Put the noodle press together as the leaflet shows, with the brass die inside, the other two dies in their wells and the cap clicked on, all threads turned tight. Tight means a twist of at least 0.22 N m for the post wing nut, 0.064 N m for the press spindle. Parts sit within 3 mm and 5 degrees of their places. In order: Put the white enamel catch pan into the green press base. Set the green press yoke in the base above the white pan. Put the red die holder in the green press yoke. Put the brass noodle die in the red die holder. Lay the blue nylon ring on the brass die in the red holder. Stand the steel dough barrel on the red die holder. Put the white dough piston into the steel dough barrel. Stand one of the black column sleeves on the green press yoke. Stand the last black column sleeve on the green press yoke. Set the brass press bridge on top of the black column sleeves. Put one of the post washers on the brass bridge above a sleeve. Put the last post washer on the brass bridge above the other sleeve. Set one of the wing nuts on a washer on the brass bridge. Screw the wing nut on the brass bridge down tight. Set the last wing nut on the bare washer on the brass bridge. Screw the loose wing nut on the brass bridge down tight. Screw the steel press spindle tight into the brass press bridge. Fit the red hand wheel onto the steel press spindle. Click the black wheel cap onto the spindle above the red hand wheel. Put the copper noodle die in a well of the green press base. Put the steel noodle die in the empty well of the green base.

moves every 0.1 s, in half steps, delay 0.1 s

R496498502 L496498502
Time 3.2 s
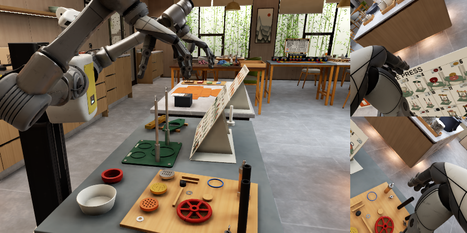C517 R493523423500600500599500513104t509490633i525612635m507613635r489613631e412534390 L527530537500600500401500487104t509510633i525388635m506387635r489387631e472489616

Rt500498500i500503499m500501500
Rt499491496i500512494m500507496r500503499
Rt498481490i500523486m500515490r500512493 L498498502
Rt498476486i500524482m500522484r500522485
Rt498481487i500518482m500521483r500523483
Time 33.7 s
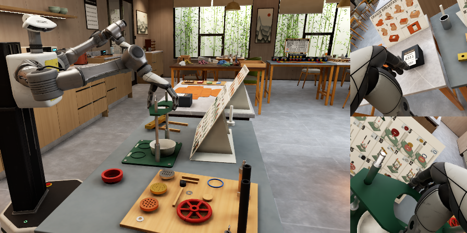C517 R487573513500600499598500481091t510499634i525605636m507606636r489606631e386539474 L431540675500600500401500487104t509510633i525388635m506387635r489387631e361501746

R496542502t498523500
R496542502t498523501
R498542502t498524501r500495501
R498540500t498524501e502514502
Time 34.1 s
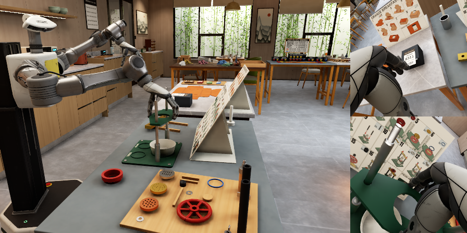C517 R487581513500600499598500481091t510498634i525605636m507606636r489606631e385544473 L431540675500600500401500487104t509510633i525388635m506387635r489387631e361501746

R498542500t498524501
R496540500t498524501r500496500
R496538502t498524501i499488502
R498536502t499524501
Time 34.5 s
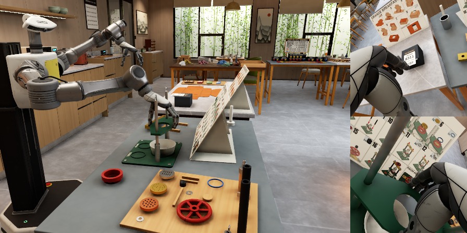C517 R487591513500600499598500481091t510498634i525605636m507606636r489606631e384547473 L431540675500600500401500487104t509510633i525388635m506387635r489387631e361501746

R498532502t498524501
R496530500t499524501r500495501
R498526500t499524501
R498520500t499524500
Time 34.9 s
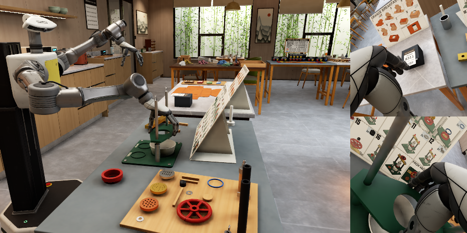C517 R487599513500600499598500481091t510498634i525605636m507606636r489606631e384551473 L431540675500600500401500487104t509510633i525388635m506387635r489387631e361501746

R496510500t499524501r500496501
R496500502t499524501
Rt498524501
Rt498524501r500497500
R498500502t499518501i499490501m500495500r500498500
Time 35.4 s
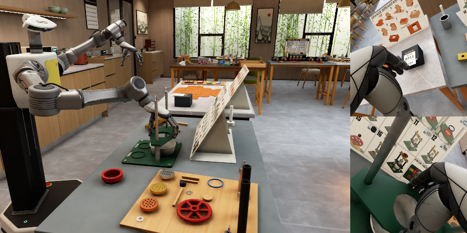C517 R487600513500600499598500481094t510497634i525607636m507607636r489607631e384552473 L431540675500600500401500487104t509510633i525388635m506387635r489387631e361501746

Rt499506501i500497501m500498500r500499500
Rt500499500i500501500m500501500r500500501
Rr500501500
Ri500501500m500501500r500501500
Rt500500501m500501500r500501500
Rt500498500i500502500m500503500r500503500
Rt499495499i500503499m500504500r500505500
Rt499494498i500503499m500504500
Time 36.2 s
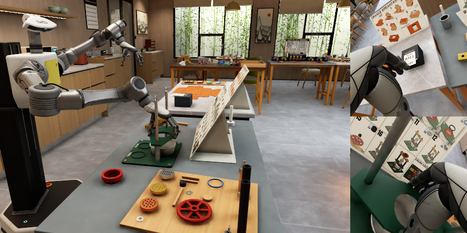C517 R487601513500600499598500481099t509495634i525610636m507609636r489609631e384552473 L431540675500600500401500487104t509510633i525388635m506387635r489387631e361501746

Rt499496499r500503500
hold
hold
R498494500
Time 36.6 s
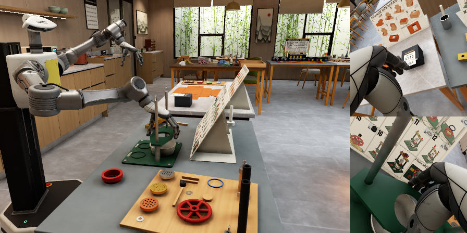C517 R487601513500600499598500481104t509490633i525612635m507612636r489613631e384552473 L431540675500600500401500487104t509510633i525388635m506387635r489387631e361501746

R498480500
R496464500
R486452497
R474450496
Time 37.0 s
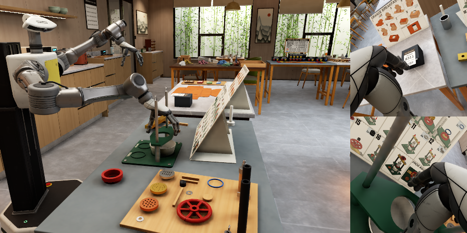C517 R486594513500600499598500481104t509490633i525612635m507612636r489613631e383549472 L431540675500600500401500487104t509510633i525388635m506387635r489387631e361501746

R464468500
R462488505
R476498504
hold
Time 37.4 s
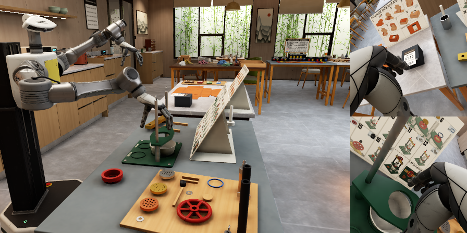C517 R479590513500600498598499481104t509490633i525612635m507612636r489613631e379545469 L431540675500600500401500487104t509510633i525388635m506387635r489387631e361501746

hold
R498498502
hold
Rr500498500
Rr499478500
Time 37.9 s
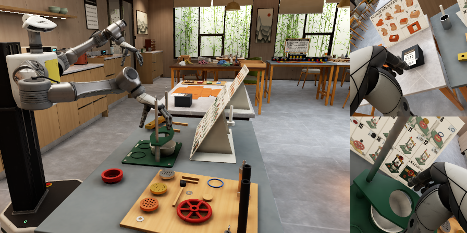C517 R479591513500600499598500481104t509490633i525612635m507612636r489611632e379545469 L431540675500600500401500487104t509510633i525388635m506387635r489387631e361501746

Rr499445484
Rr500438457
Rr500459444
Rr502486459
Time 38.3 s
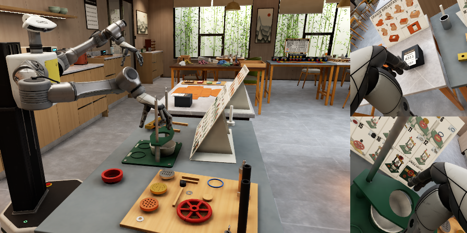C517 R479591513500600499598500481104t509490633i525612635m507612636r488544581e379545469 L431540675500600500401500487104t509510633i525388635m506387635r489387631e361501746

hold
hold
R472490494500498500500t501503501i500496501m500499500
R441482484500494500500t501506501i500494501m500495500
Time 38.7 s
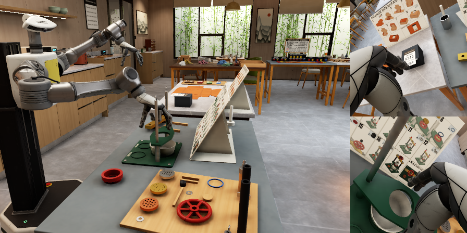C517 R478590513500600499598500481104t509491633i525611635m507612636r490543572e377544468 L431540675500600500401500487104t509510633i525388635m506387635r489387631e361501746

R418482470500492500500e425440461
R409490458500488500500m500496500
R414500442500486502500t500503500i500499500m500499500r500500499
R427508427502486502500t500513502i500494501m500494500r500500497
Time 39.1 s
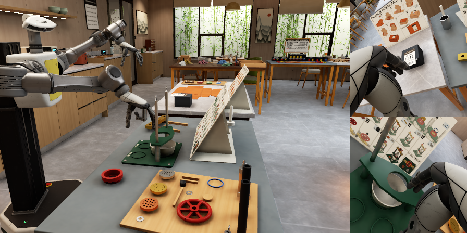C517 R458589502500600498600499491092t510498634i525605636m507607636r490543571e358528460 L431540675500600500401500487104t509510633i525388635m506387635r489387631e361501746

R446512414502484502500t500499500i500501500m500500499r499500500
R457516405502484502500t500506500i500497500m500496500r500501499
R467518398502484500500t499494498i500503499m500502500r500500501
R473520398500486500500r500500501
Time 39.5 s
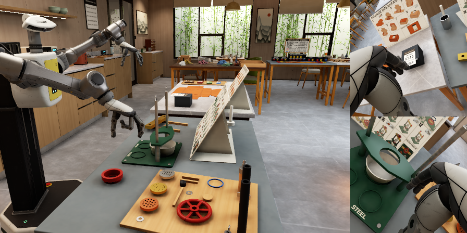C517 R451592484500600500600500502085t511502635i525603636m507604635r489544570e345510461 L431540675500600500401500487104t509510633i525388635m506387635r489387631e361501746

R475522399500486500500
R475526401500488500500
R475528405500490500500
R478532417500492500500
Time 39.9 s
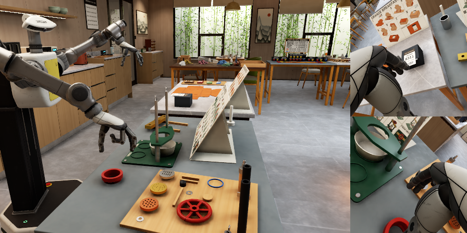C517 R446598463501600500599499511093t510497633i525606635m507606635r489543572e343506462 L431540675500600500401500487104t509510633i525388635m506387635r489387631e361501746

R484530445
R490524471498498502500
R493512486
hold
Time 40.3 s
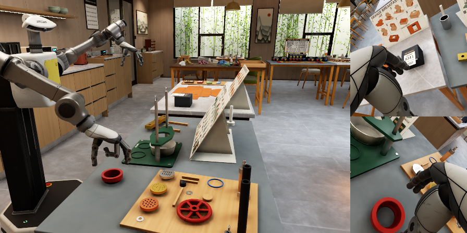C517 R444604454500600500599500513093t510497633i525606635m507606635r489543572e344509461 L431540675500600500401500487104t509510633i525388635m506387635r489387631e361501746

R496498502
hold
hold
R499518508
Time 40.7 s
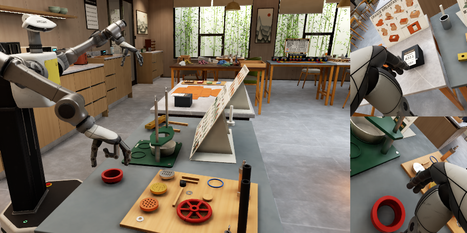C517 R443604454500600500599500513093t510497633i525606635m507606635r489543572e343509461 L431540675500600500401500487104t509510633i525388635m506387635r489387631e361501746

R497540516
R497548516
R497542512
R496532506
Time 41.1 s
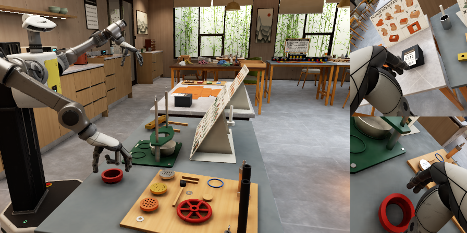C517 R443613457499600500599501513093t510497633i525606635m507606635r489543572e345515460 L431540675500600500401500487104t509510633i525388635m506387635r489387631e361501746

R496520502
R498508502
hold
hold
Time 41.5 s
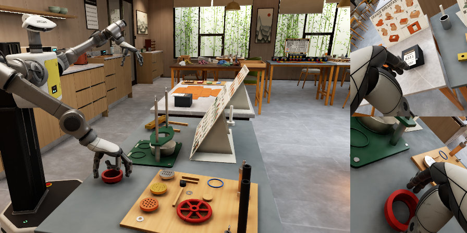C517 R443617457500600500599500513093t510497633i525606635m507606635r489543572e346517459 L431540675500600500401500487104t509510633i525388635m506387635r489387631e361501746

Rt500503500i500498500m500499500
Rt501506500i500495500m500495500
Rt501506500
Rt501506500i500495500m500495500
Rt501506500i500495500m500495500
Rt501506500i500495500m500495500
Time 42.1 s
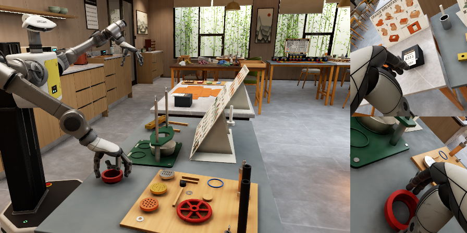C517 R443617457500600500599500513077t511506634i525598635m507599635r489543572e346517459 L431540675500600500401500487104t509510633i525388635m506387635r489387631e361501746

Rt501506500i500495500m500495500
Rt500501500i500495500m500495500
Rt500501500i501500500m500499500
Rt500509500i500498500m500498499r500500499
